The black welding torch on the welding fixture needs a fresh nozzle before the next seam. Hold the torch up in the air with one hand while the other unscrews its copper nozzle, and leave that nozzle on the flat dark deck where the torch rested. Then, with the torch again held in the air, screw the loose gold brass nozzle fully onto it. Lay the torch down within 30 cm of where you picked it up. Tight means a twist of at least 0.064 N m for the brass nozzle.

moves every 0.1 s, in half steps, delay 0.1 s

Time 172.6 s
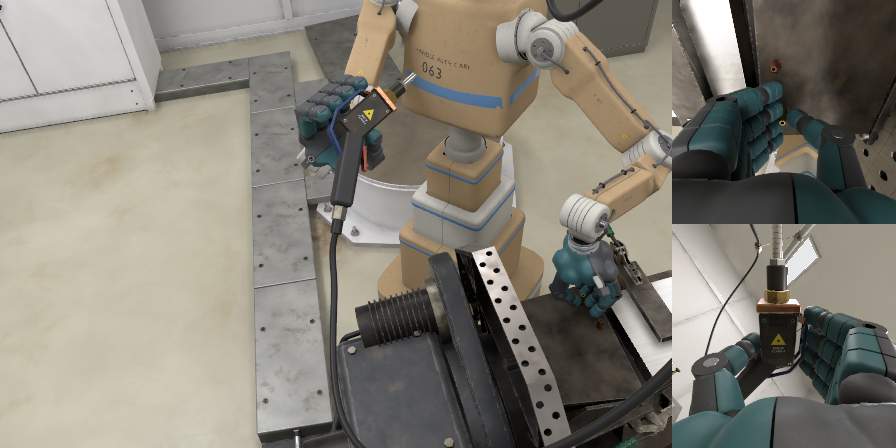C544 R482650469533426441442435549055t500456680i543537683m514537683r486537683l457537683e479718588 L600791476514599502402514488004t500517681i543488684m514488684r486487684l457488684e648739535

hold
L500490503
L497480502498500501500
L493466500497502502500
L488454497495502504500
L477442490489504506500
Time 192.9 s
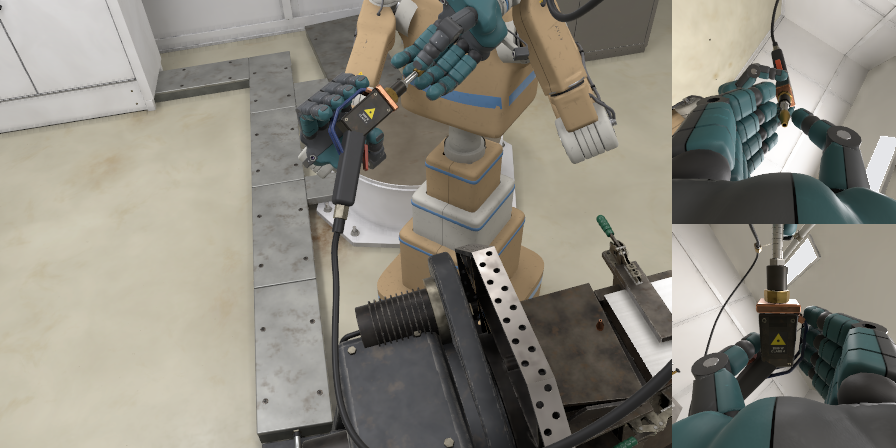C544 R482650469532426441442435549055t500456680i543537683m514537683r486537683l457537683e480719588 L514642491426522437530427439021t500525681i543478684m514478684r486478684l457478684e596694505

L501496504580474570500
L499494506579476568500
L501496504580476570500
L502496506580476570500
L502496506580476570500
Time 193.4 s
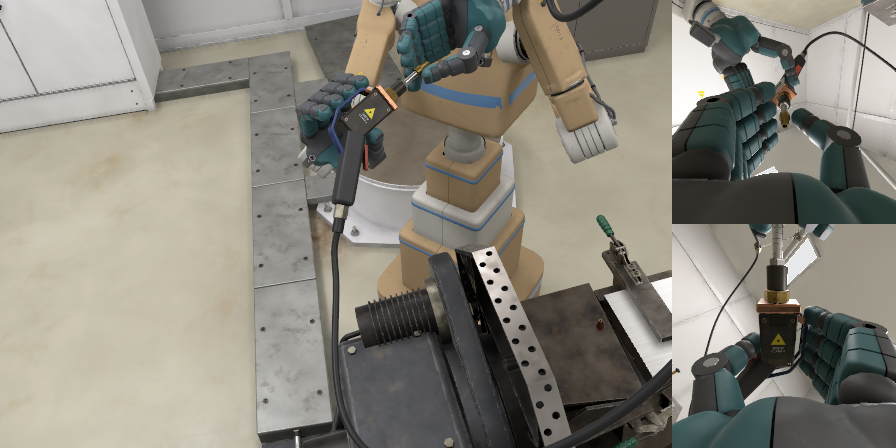C544 R482650469532426441442435549055t500456680i543537683m514537683r486537683l457537683e480719588 L514642491426523437567518428021t500525681i543478684m514478684r486478684l457478684e596694505

L499496506580476570500
L499496506580476570500
L499496506580476570500
L501496504580476570500
L501496504579476568500
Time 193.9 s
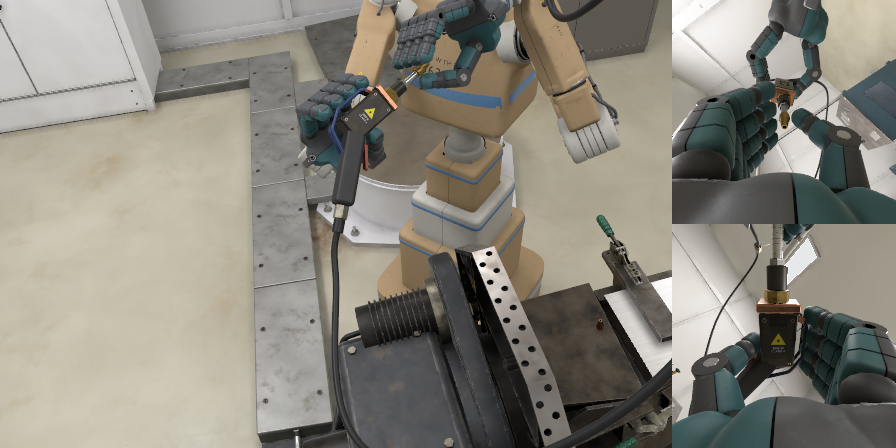C544 R482650469532426441442435549055t500456680i543537683m514537683r486537683l457537683e480719588 L514642491425522437537592489021t500525681i543478684m514478684r486478684l457478684e597694505

L501496504580476570500
L499496506580476570500
L499496506580476570500
L499496506580474570500
L499496506580474570500
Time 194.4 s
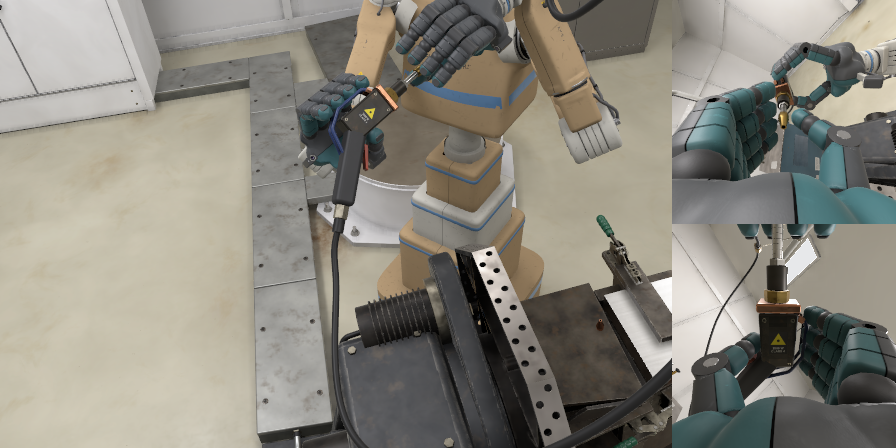C544 R483650469532426441442435549055t500456680i543537683m514537683r486537683l457537683e480719588 L514642491426522437470574561021t500525681i543478684m514478684r486478684l457478684e597695505

L499496506580476570500
L500496507575478566500
L502496506567478559500
L501494504557482549500
L499494506543488537500
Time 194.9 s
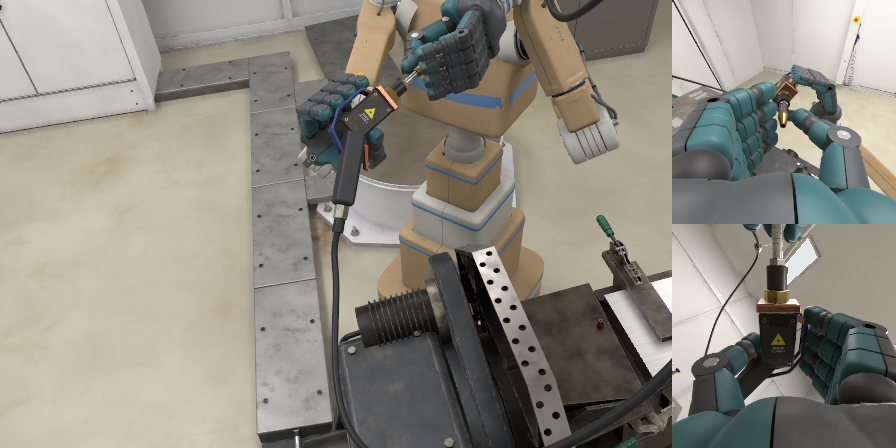C544 R483650469532426441442435549055t500456680i543537683m514537683r486537683l457537683e480719588 L514642491426522436434494575021t500525681i543478684m514478684r486478684l457478684e597695505

L499496506528492524500t500494500i500506500m500506500r500506500l500506500
hold
hold
Lt500494500i500506500m500506500r500506500l500506500
Lt500494500i500506500m500506500r500506500l500506500
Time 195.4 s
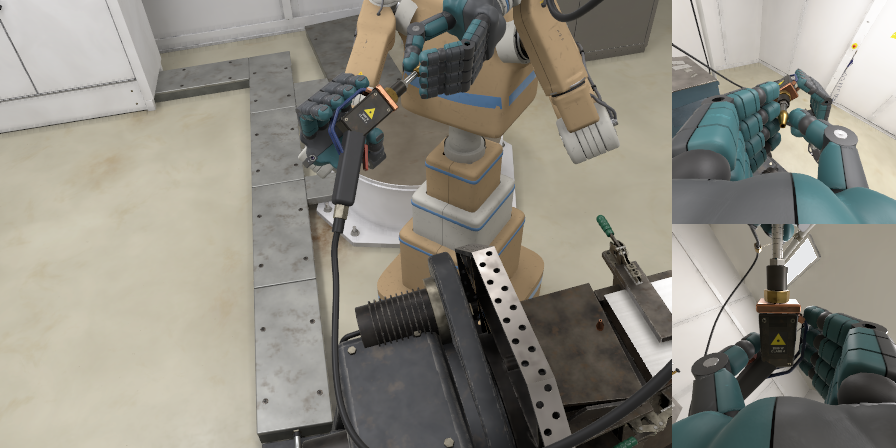C544 R482650469532426441442435549055t500456680i543537683m514537683r486537683l457537683e480719588 L514642491426522437433478571010t500520681i543484684m514484684r486484684l457484684e597695505

Lt500499500
Li500506500m500500499r500506500l500506500
Lt500495498i500502499m500502499r500502499l500502499
Lt500487495i500504498m500504498r500504498l500504498
Lt500480492i500507497m500506497r500506497l500507497
Lt500479491i500508497m500507497r500507497l500508497
Li500508497m500508497r500507497l500508497
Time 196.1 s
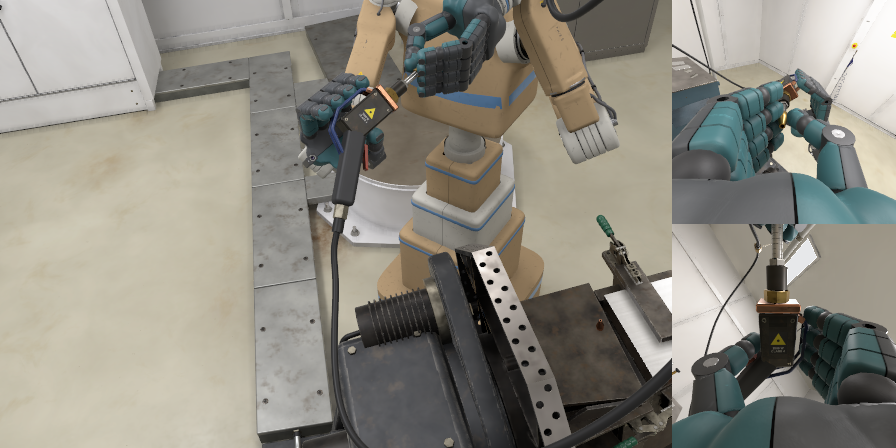C544 R483650469532426441442435549055t500456680i543537683m514537683r486537683l457537683e480719588 L514642491426522437433478571002t500517680i543489684m514488684r486488684l457489684e596695505

Lr500508497
Lt500484493i500507497m500507497r500507497l500507497
Lt500487495i500505498m500505498r500505498l500505498
L501496504492502493500
L501496504478508481500
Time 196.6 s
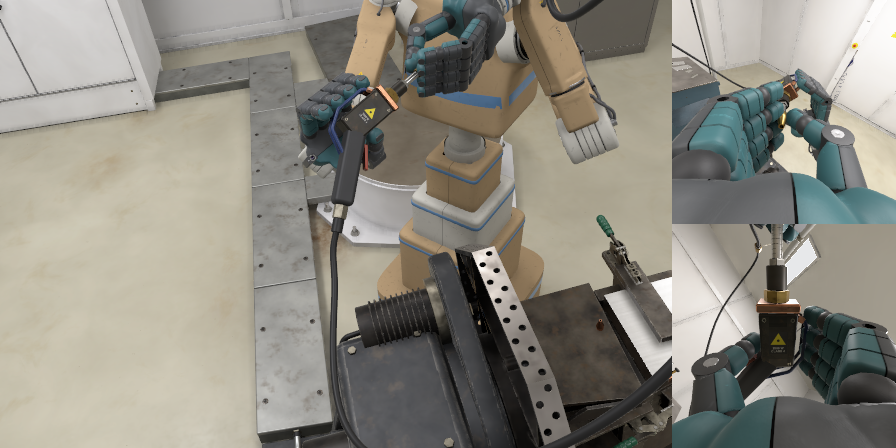C544 R483650469532426441442435549055t500456680i543537683m514537683r486537683l457537683e480719588 L514642491426522436433481571002t500517680i543489684m514489684r486489684l457489684e596695505

L500496507464512469500m500506498r500506498
L502496506454514462500t500485493i500506497m500506497r500506497l500506497
L500496507446516455500t500483492i500507497m500507497r500507497l500507497
L501496504441518449500t500482492m500508497r500508497
L499494506435520444500
